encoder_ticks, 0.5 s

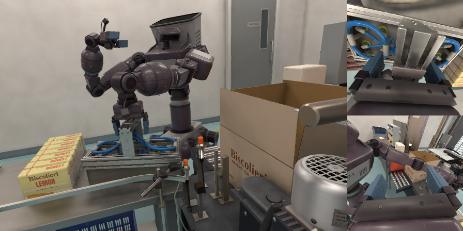R joints 68 41 -2 121 -56 68 -40, 494 -80 532, -29 96 -8, 89 29 36, 94. L joints 93 32 -44 30 -118 93 39, 867 249 182, -1 1 -100, 44 -90 -1, 93. Torso joints 169. Camera 1385 734 433, -82 -49 -29, -49 87 -8
2827,2511,2027,3421,1412,2826,1588,94,3103,2417,1543,2392,711,3108,2493,93,169

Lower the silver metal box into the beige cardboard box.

2826,2511,2027,3421,1412,2826,1588,94,3099,2411,1541,2383,710,3097,2489,93,169
